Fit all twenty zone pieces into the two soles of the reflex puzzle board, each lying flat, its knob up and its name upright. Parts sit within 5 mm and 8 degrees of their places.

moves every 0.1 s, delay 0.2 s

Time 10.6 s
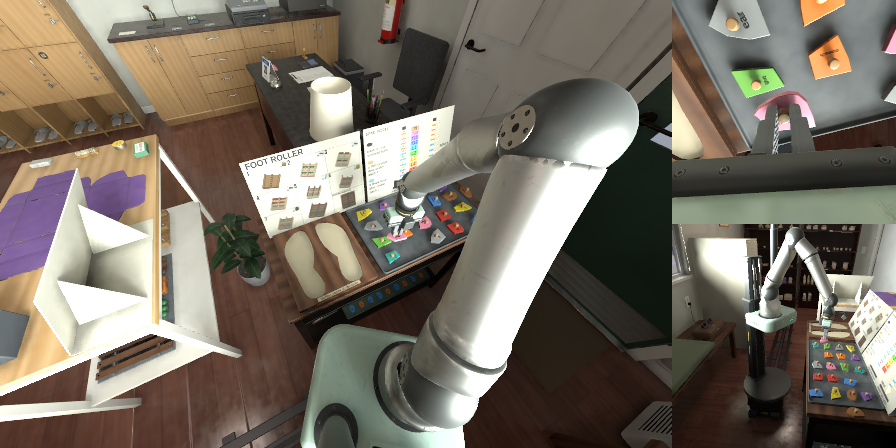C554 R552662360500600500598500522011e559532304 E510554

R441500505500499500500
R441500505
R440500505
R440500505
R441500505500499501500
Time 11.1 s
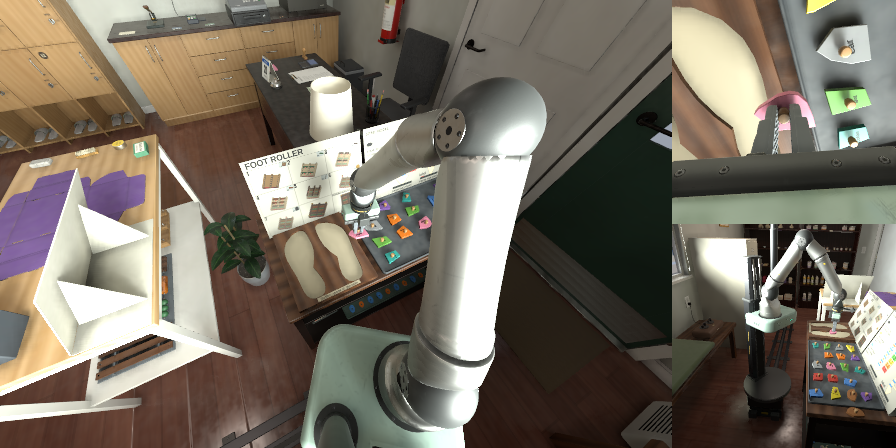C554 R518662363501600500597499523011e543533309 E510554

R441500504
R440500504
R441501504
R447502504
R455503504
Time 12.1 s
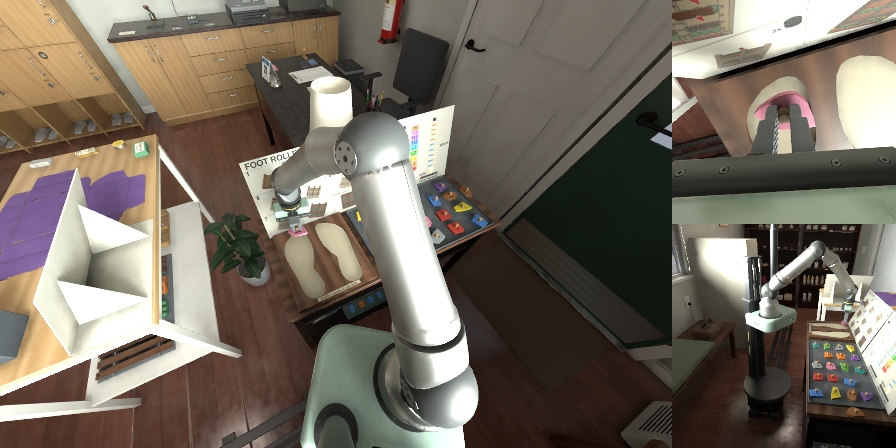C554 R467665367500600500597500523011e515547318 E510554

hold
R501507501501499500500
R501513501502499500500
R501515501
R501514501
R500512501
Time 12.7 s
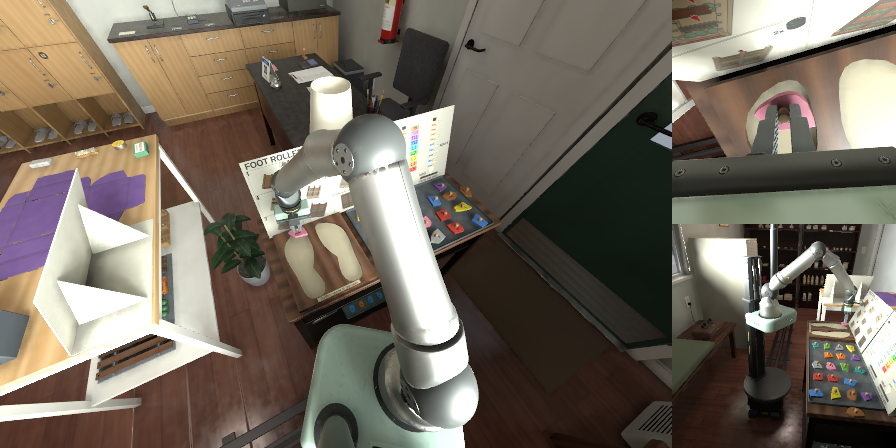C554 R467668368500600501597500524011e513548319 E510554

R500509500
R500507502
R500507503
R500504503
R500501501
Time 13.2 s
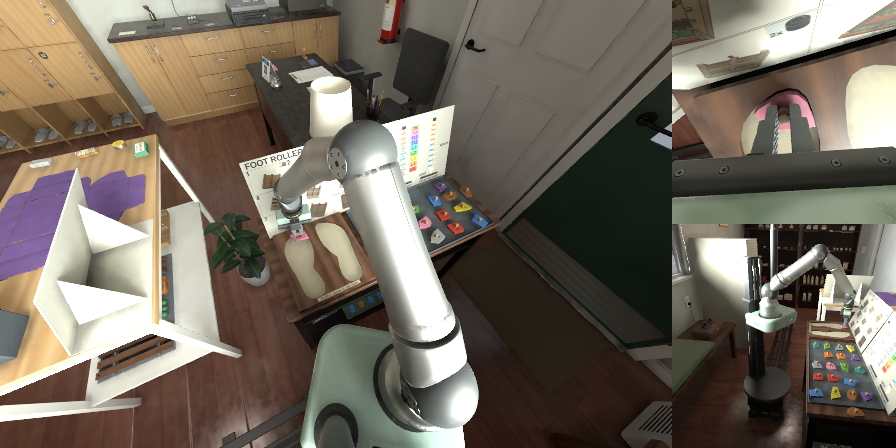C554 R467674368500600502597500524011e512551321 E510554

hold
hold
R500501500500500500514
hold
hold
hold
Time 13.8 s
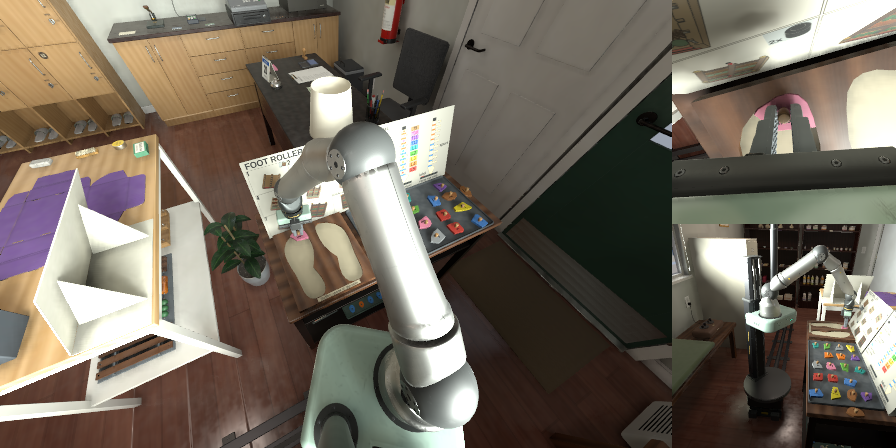C554 R467675369500600501597500524025e512552322 E510554

R500495500e505498500
R500488500
R507480501500499500500
R519474503500497500500
R535477505500495500500
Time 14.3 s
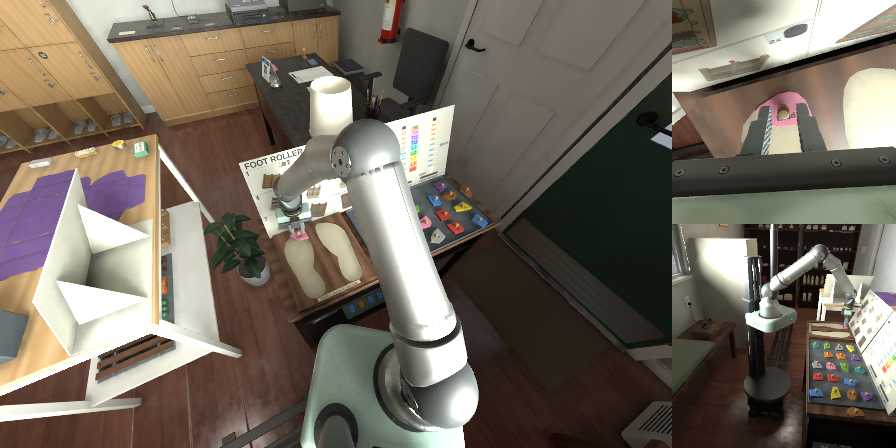C554 R468671369500600502597500525025e513551321 E510554

R549487507500493500500
R557495508499491500500
R559498508499490500500
R559500508499491500500
R560500509499491499500
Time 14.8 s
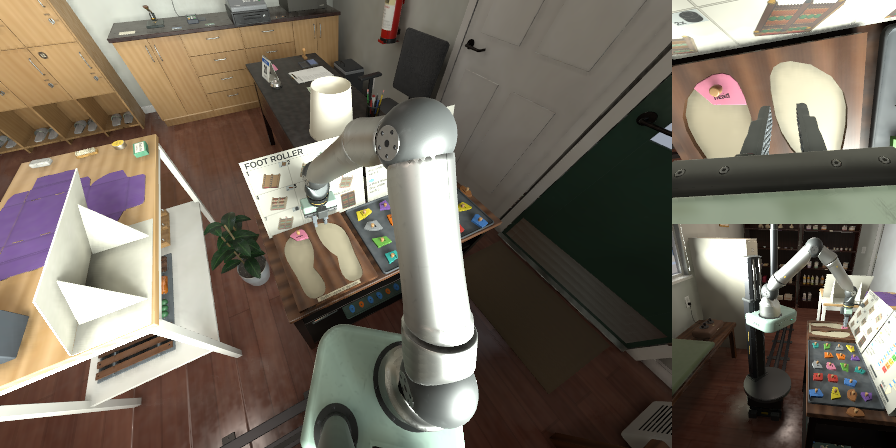C554 R492663372499600501593500537025e528542318 E510554

R560500509500491499500
R559501508500491500500
R555504508499492500500
R549509507499493499500
R536513505500495499500
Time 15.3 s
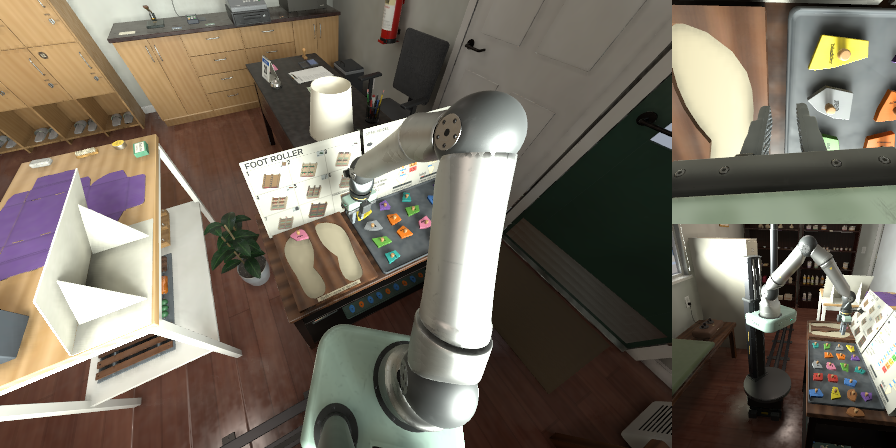C554 R525663377499600500585500553025e547540317 E510554

R520515503
R507512502
hold
R500500500
hold
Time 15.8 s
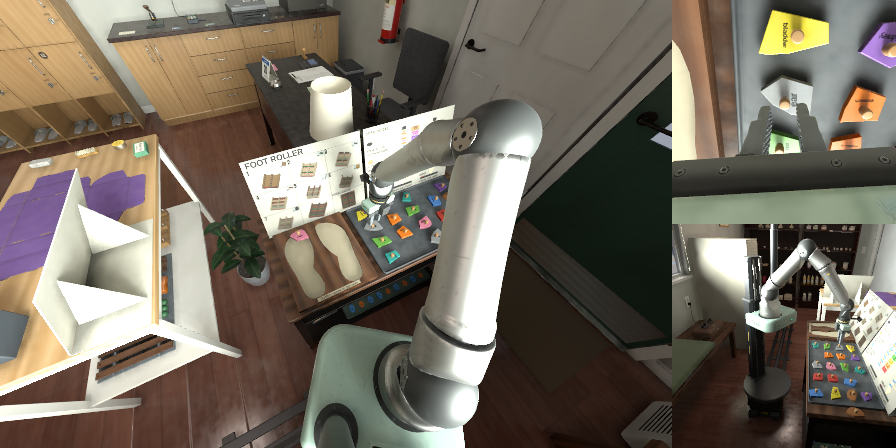C554 R538670378500600500582500557025e556544320 E510554

hold
R500507500
R501514500
R501515501
R501512500
R500509500
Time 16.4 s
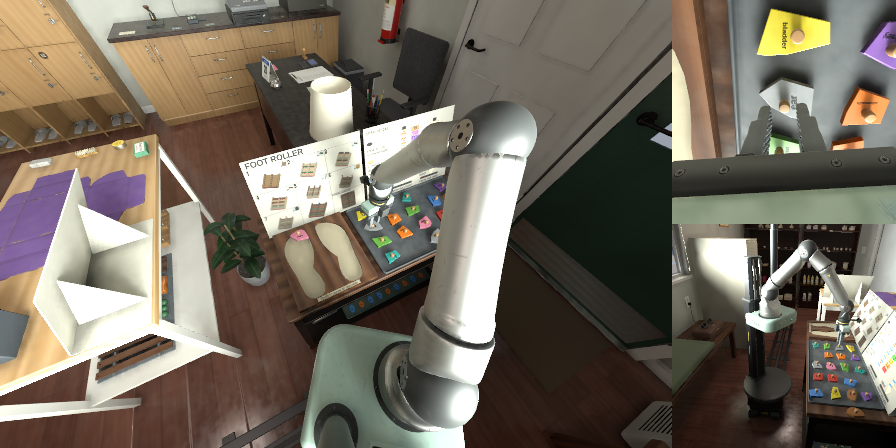C554 R538672378500600500582500557025e556545322 E510554

R500506500500500500475
R500503500
hold
hold
R500499500
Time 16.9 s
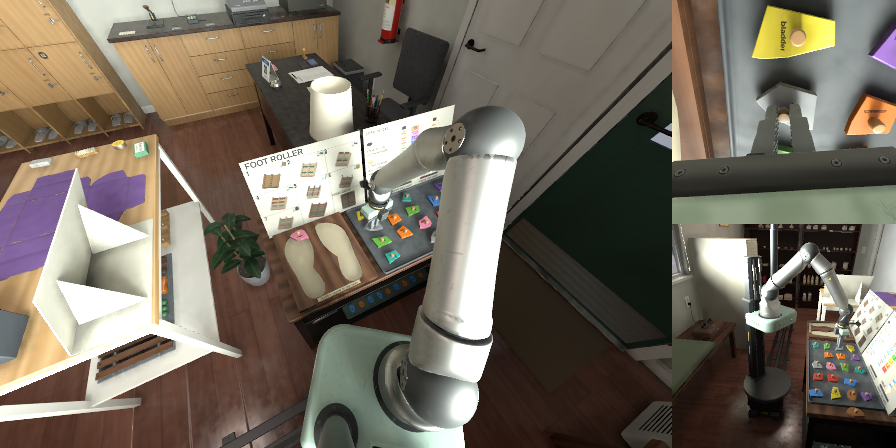C554 R538677379500600500582500557011e556548324 E510554

R500493500
R499485500
R494473498500503500500
R486466496500507500500
R469472491500519500500e482482485
R452484486500531500500
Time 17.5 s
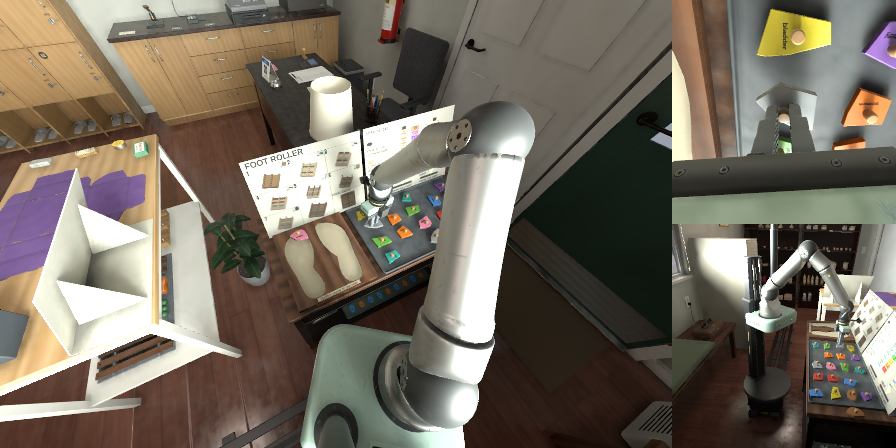C554 R537670378500600500583500556011e555544320 E510554

R444493484499536500500
R443498484500537501500
R444500485500538501500
R443500484500539500500
R443500484500539500500
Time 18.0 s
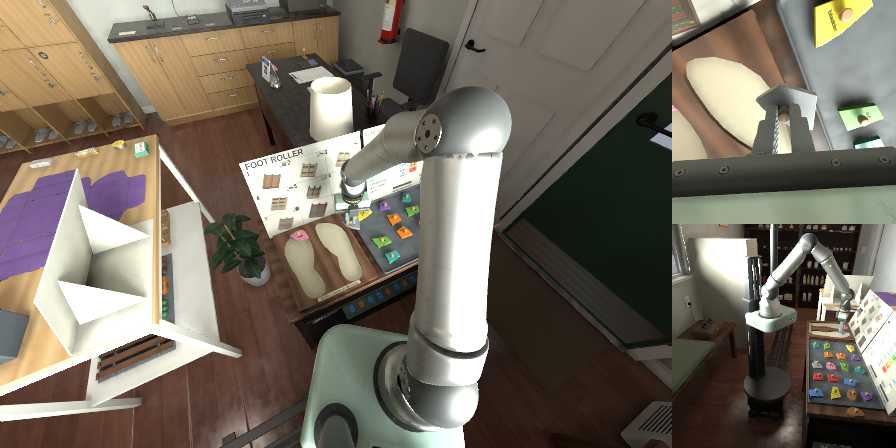C554 R512662371500600500600500504011e538538314 E510554

R443500484500538500500
R444500484500538501500
R444500484500537501500
R449502485500531500500
R457504488500523500500
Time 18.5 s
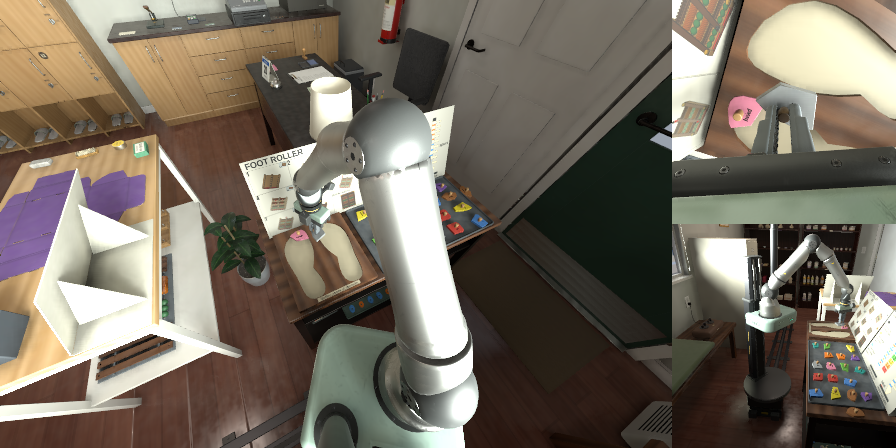C554 R481662363500600500576500435011e515539309 E510554

R471506492500512500500
R485508496500504500500
R494505498
hold
R500500500
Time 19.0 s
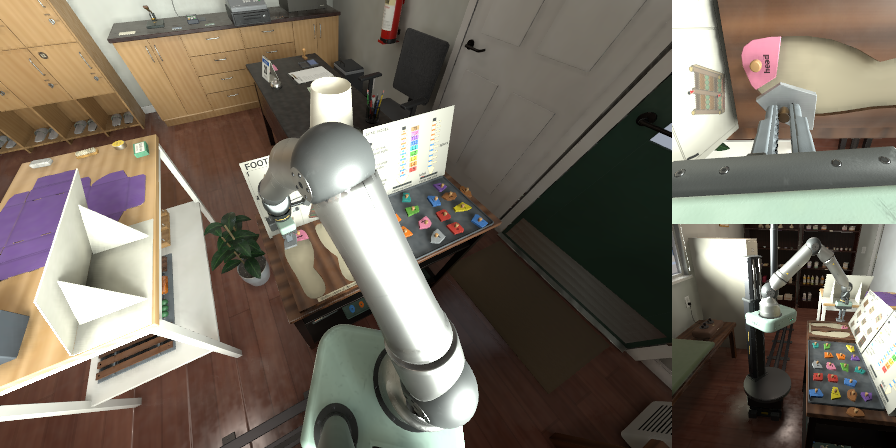C554 R461664357500600500549500413011e501543306 E510554

hold
R500501500
R499505501
R498511501499500501500
R499514501
R500514501
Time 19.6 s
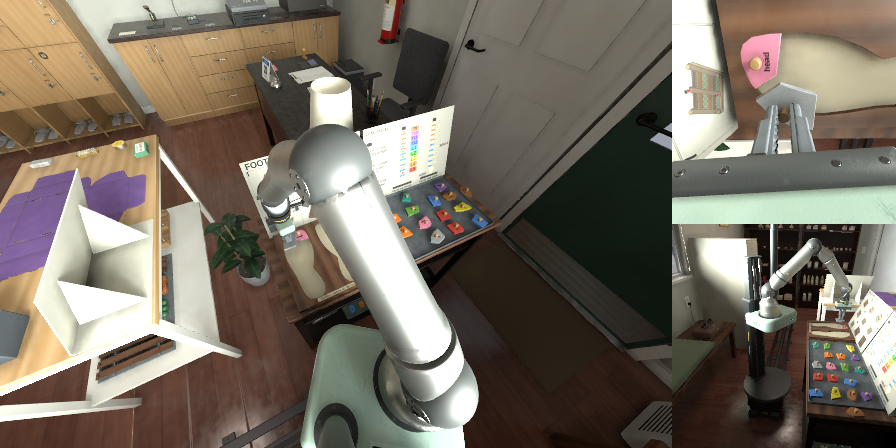C554 R460666357500600500549500413011e500544306 E510554

R500511500
R499509500
R499508501
R498507503500501500500
R498504502
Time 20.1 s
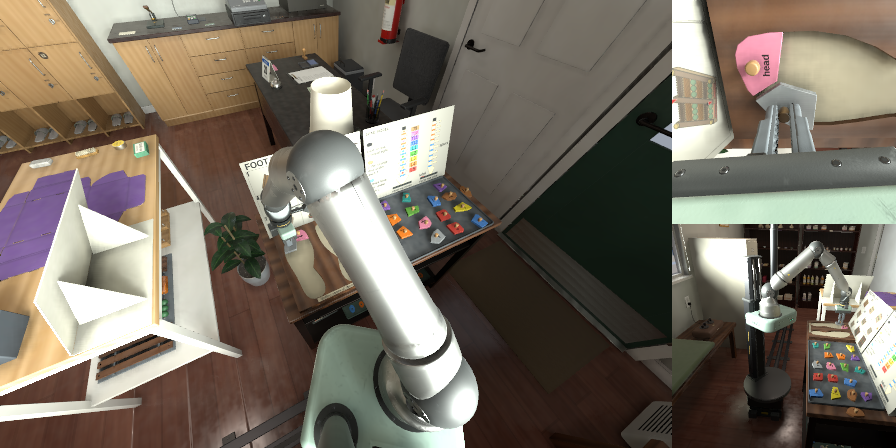C554 R460673358499600499549500413011e498548309 E510554

hold
R499500500
R499500500500500500500
R499500500500500500514
hold
hold
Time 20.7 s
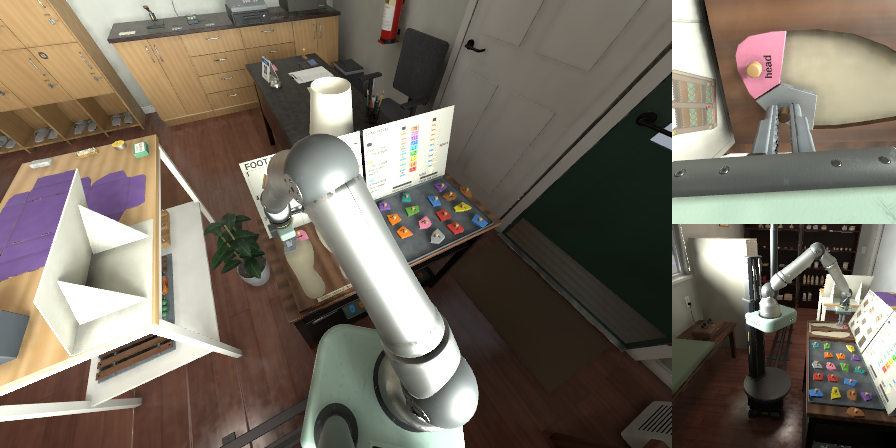C554 R459675358500600499548499412011e497550310 E510554

hold
R501499500
R501492500
R503483501
R515476506
R529475512
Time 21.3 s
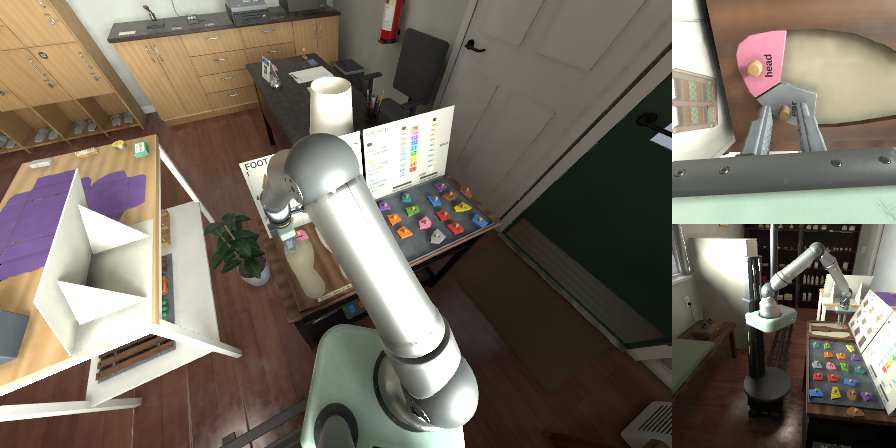C554 R459673358499600499548499412025e498549310 E510554

R544483517500501500500
R554493520
R558498522e532494511
R559499522500501500500e532497512
R559500522e530498511
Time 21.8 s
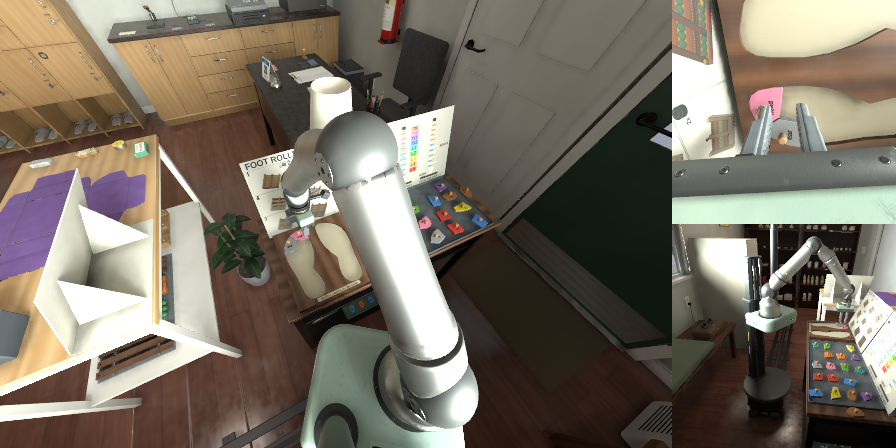C554 R478663365499600499547500412025e510541309 E510554

R559500522500501499500e528500511
R559500522500501499500
R559500522500501500500
R559500522500501500500
R558500523
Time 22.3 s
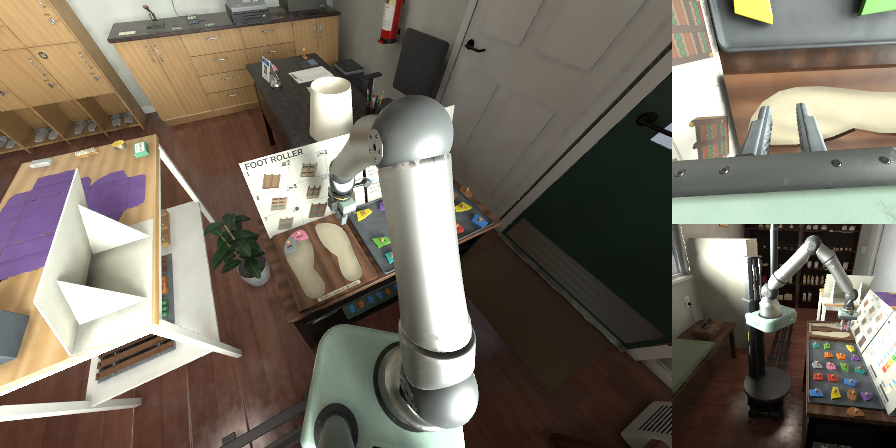C554 R510663377500600499546500411025e527540316 E510554

R558500522501501500500
R559500522501502500500
R559500522
R558500523500501499500
R559500522
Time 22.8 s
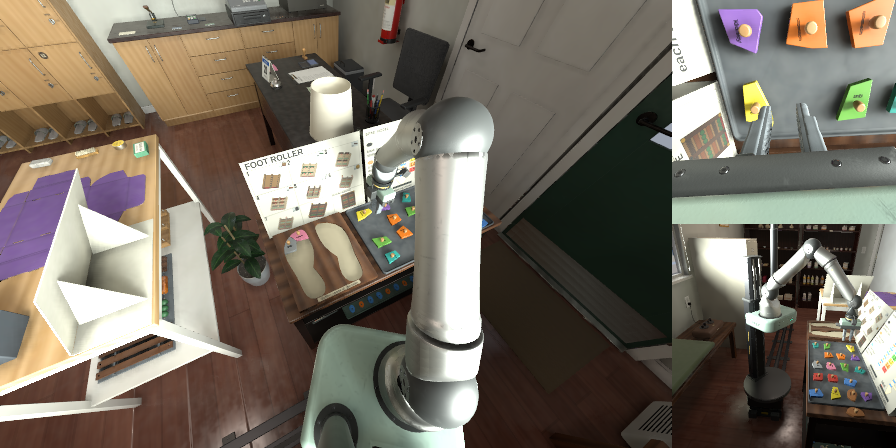C554 R543663389499600500544500410025e543544322 E510554

R558500522500501500500
R559500522
R559501522501501500500
R558501522501502499500
R557502522
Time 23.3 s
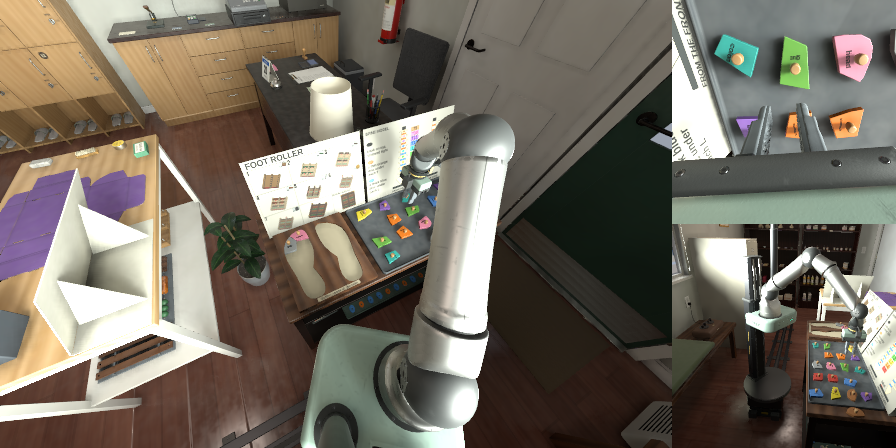C554 R576663402499600499542500409025e559554329 E510554

R553506520
R545511516
R528514511
R513515506
R504509502
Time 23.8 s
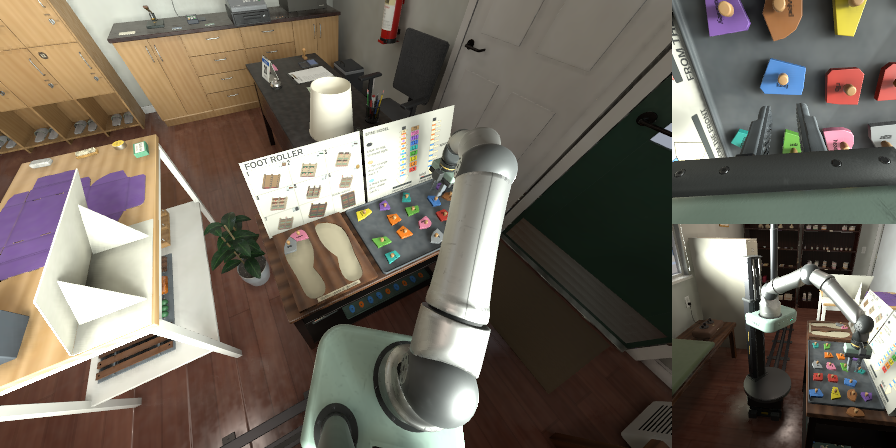C554 R606666412500600500541500409025e574572335 E510554

hold
hold
hold
hold
hold
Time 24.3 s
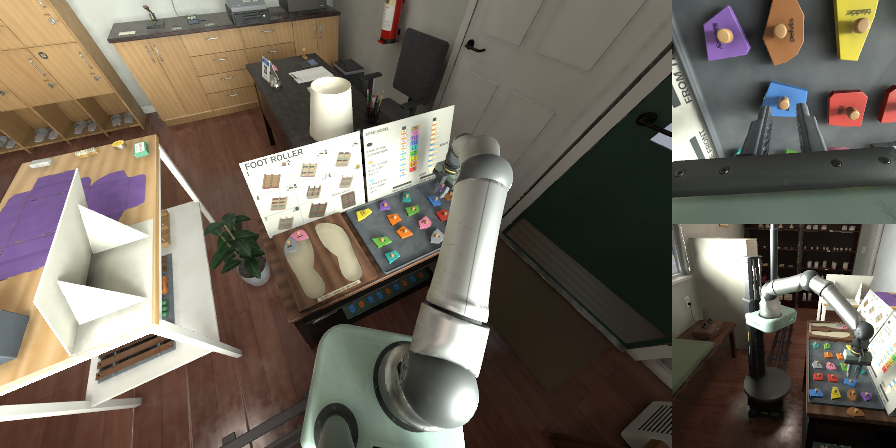C554 R609670414500600500541500409025e576577337 E510554

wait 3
R500507500
R500514500
R500516500
R500513500
R500509500
R500506500500500500475
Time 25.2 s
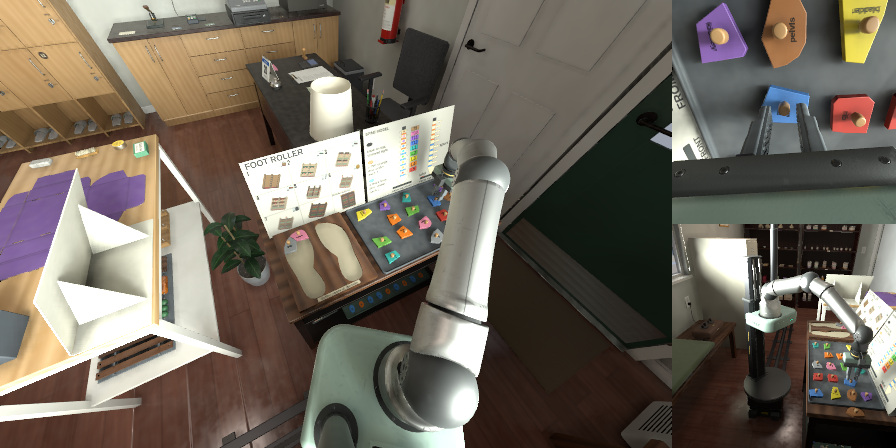C554 R609674414500600500541500409025e576579337 E510554

hold
hold
hold
R500499500
R500493500
R499484500
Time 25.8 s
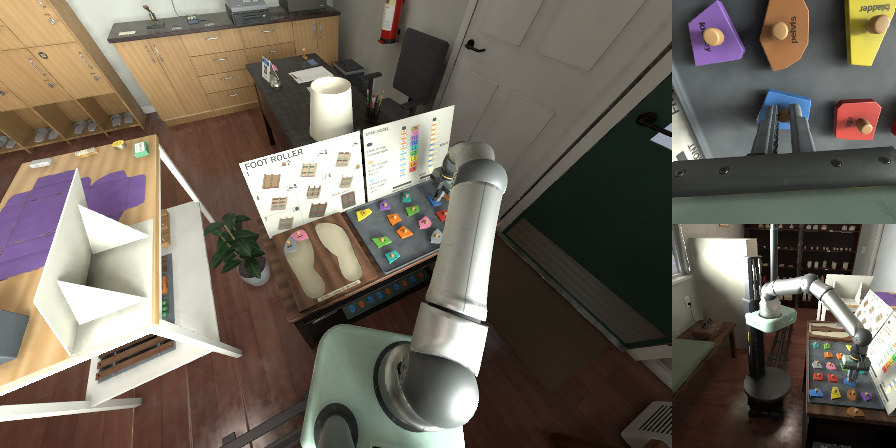C554 R609677414500600500541500409011e576581338 E510554

R494473498
R486465494500498500500
R470471487500492500500
R454483481500485500500
R446493478499481500500e480464484
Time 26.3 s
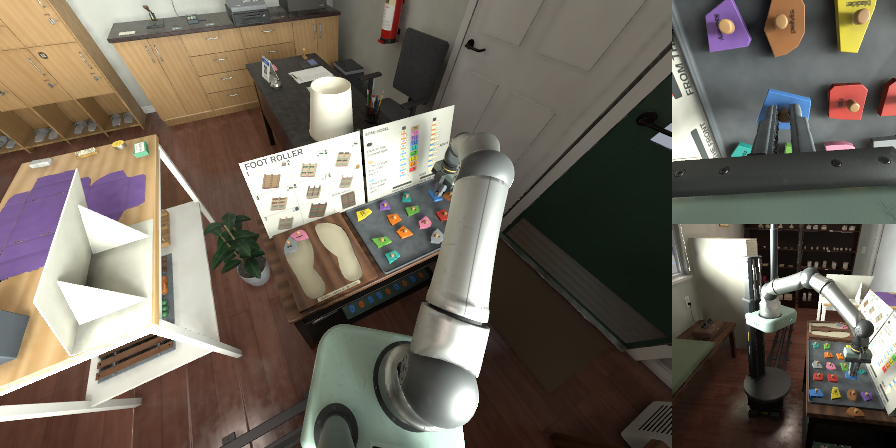C554 R606666413500600501542500409011e574572335 E510554

R445498477499479500500
R445500477499478501500
R445499477500477501500
R445500478500477500500
R445500478499478500500
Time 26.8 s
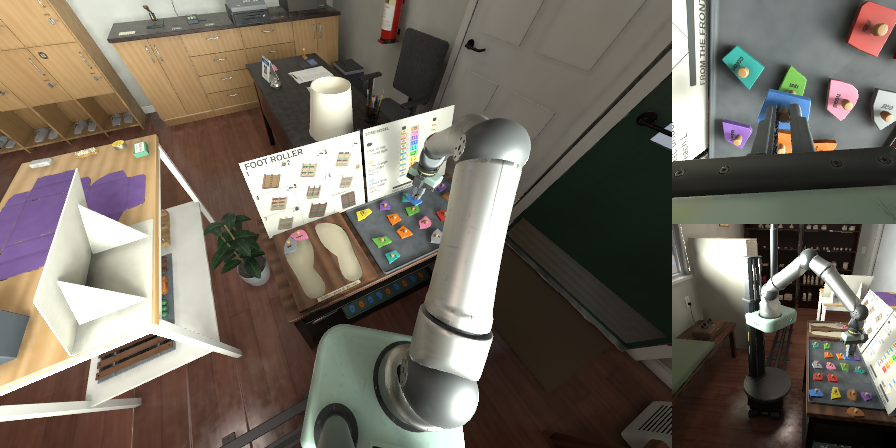C554 R578662401500600500571500430011e563553327 E510554

R445500477499478500500
R445500477500478500500
R445500477500478500500
R445500477500478500500
R445500478500478500500
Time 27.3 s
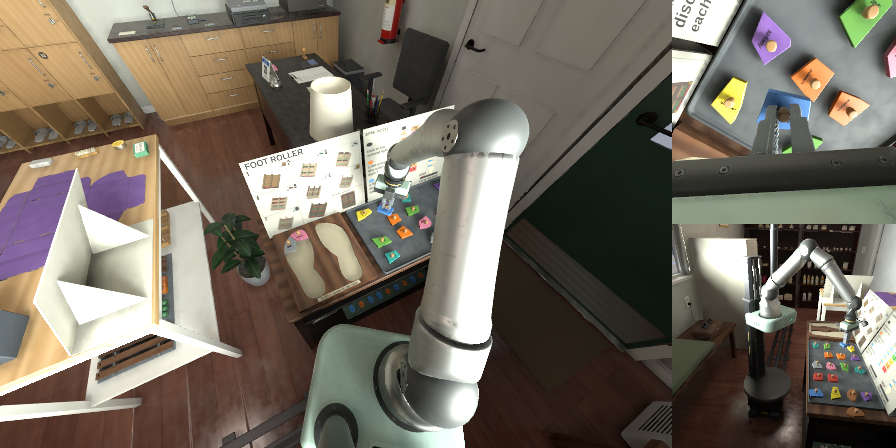C554 R547662389500600501594500466011e551543320 E510554

R445500478499478500500
R445500477499478500500
R445499477500477500500
R445500477500477500500
R445500477499478501500
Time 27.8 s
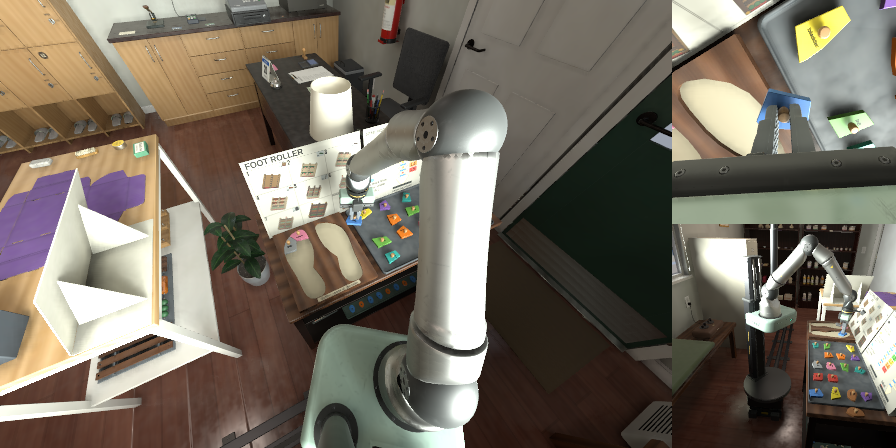C554 R516662376500600500600500509011e540539316 E510554

R445501477499479501500
R447501478500480500500
R451502480500485500500
R458503483500492500500e481506501
R471506488500496500500e486506503
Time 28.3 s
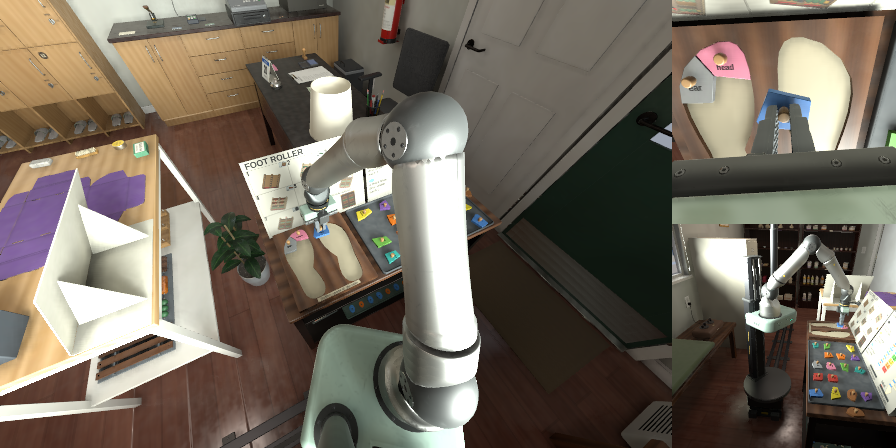C554 R486662364500600500587500549011e527539315 E510554

R484508493
R493505498500500501500
hold
hold
R501507500
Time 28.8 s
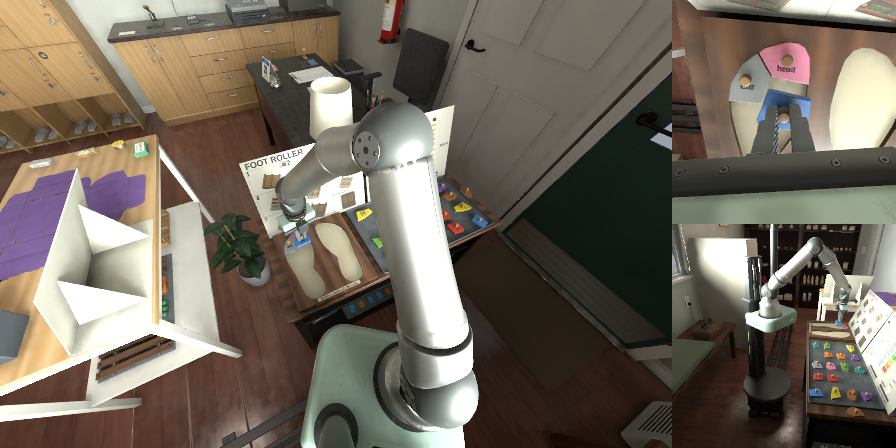C554 R472665358500600500583500556011e520542316 E510554

R501513499501500501500
R501515499
R501513500
R501512501
R500510501
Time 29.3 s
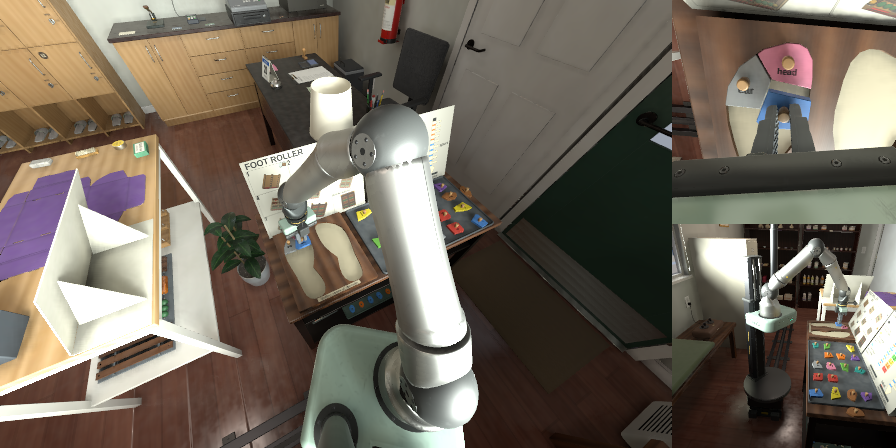C554 R472669358499600501583501556011e519544317 E510554

R499507502
R499506504500499500500
R500504503
hold
hold
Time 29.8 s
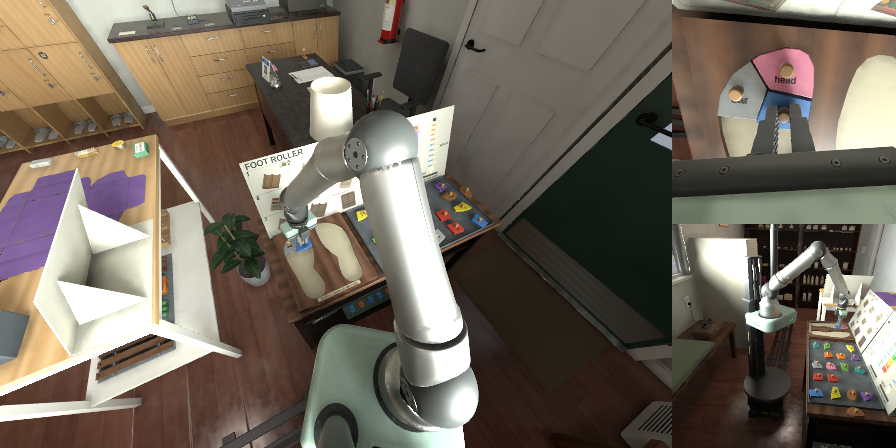C554 R472674359499600501583500556011e518547320 E510554

R500501500500500500514
hold
hold
hold
R500498500
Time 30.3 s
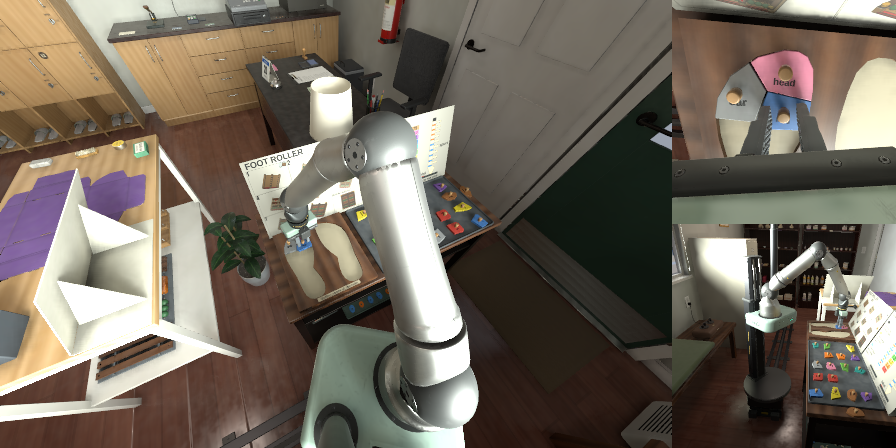C554 R472675359499600501582500557025e518548320 E510554

R500492500
R502485501
R512477505500502500500
R525474510501504500500
R540481516501507501500
R551491521502511501500
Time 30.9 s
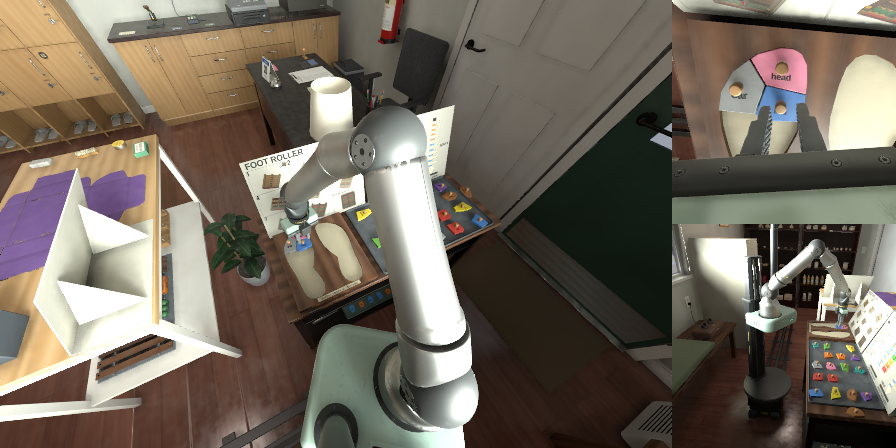C554 R475668360499600501583500556025e521544318 E510554

R556497523502514501500
R556499523503515501500
R556501523503516501500
R556501523503516501500
R556500523503516500500
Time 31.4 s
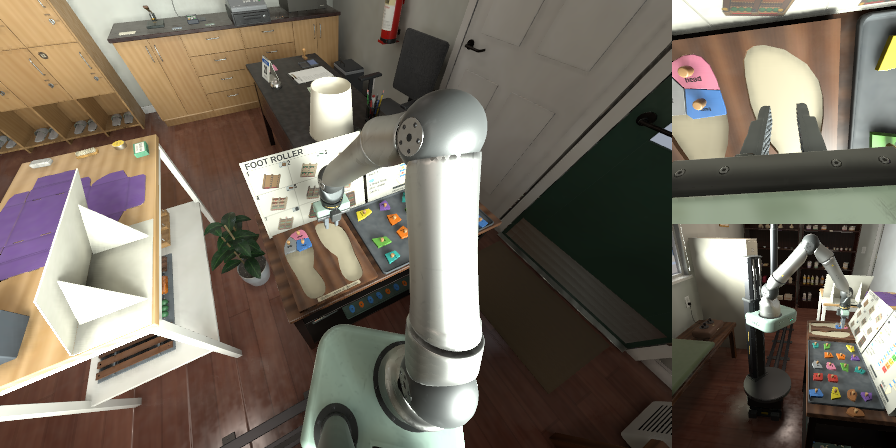C554 R501663371498600505593500537025e535538315 E510554

R556499523503515500500
R556500523503515500500
R556500523503516500500
R556500523503516500500
R556500523504516500500
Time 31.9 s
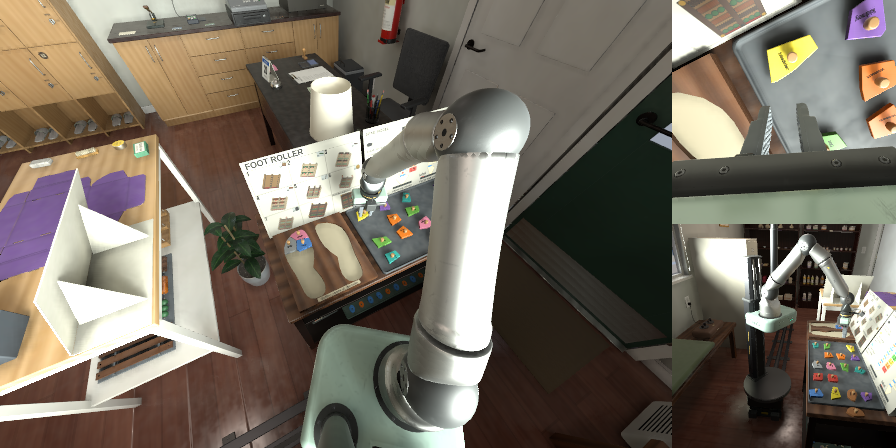C554 R533663384499599511600500507025e548539316 E510554

R556500523504516499500
R556500522503515499500
R556500523503515499500e522513508
R557500523503516499500
R556500523503516499500
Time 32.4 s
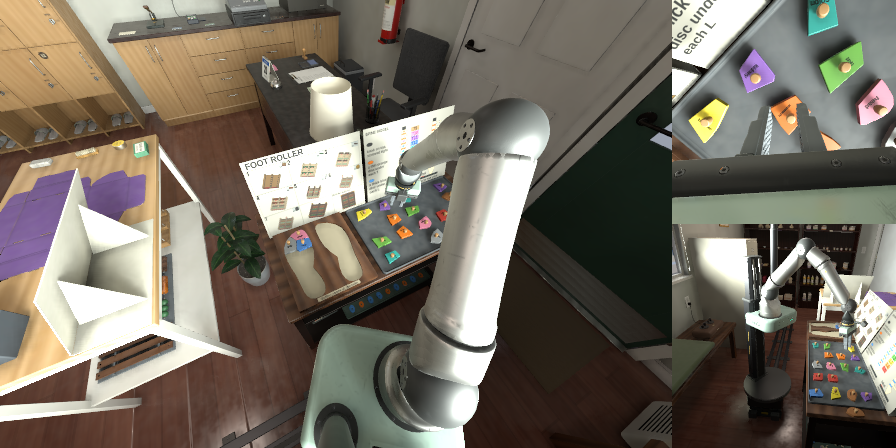C554 R564663396504598517597500477025e558544320 E510554

R555500523503516498500
R556500522503516498500
R556500523503515498500
R556500523503514498500
R555502522503514498500
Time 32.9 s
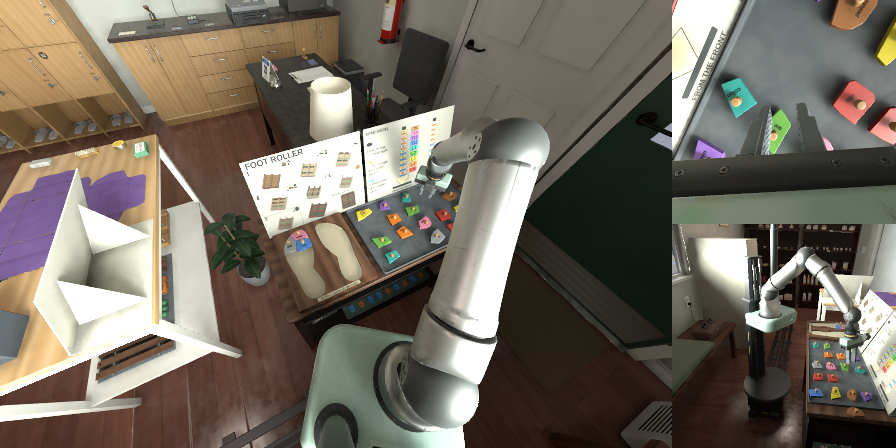C554 R595663408512597519585500448025e569554326 E510554

R550505520502510498500
R542509516501505499500
R526513511501503499500
R513513505
R503508503
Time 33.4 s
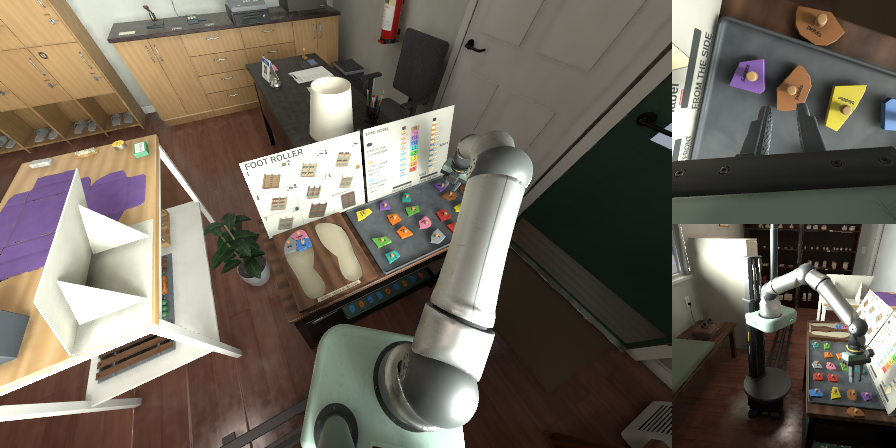C554 R624665420518596519573500431025e579572333 E510554

hold
R500500500
hold
hold
hold
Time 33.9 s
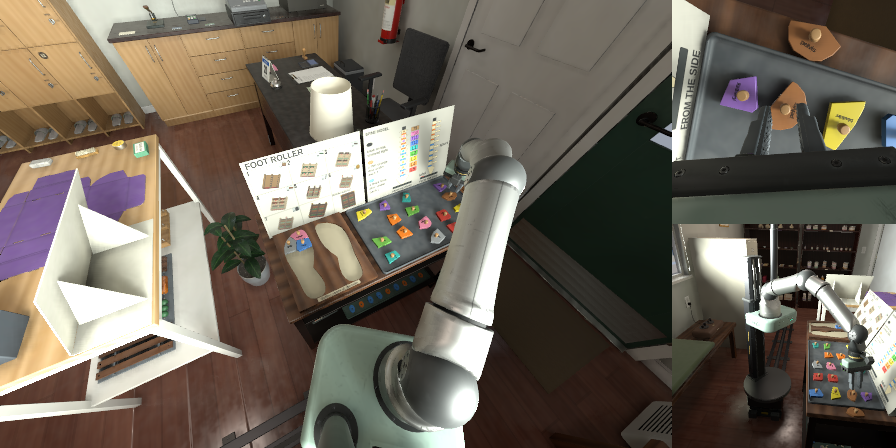C554 R627669421519596520572500431025e581576334 E510554

R500508500
R500515500
R500516500
R500512500
R500509500
